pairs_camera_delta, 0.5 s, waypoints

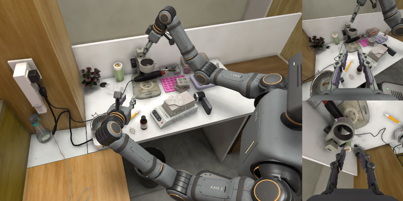R -30 -258 1073, -44 51 74, -26 71 -65, 42. L -94 -5 849, 18 -48 86, 98 11 -14, 30. Camera 899, 0 -67 -74

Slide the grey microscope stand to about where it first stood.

done
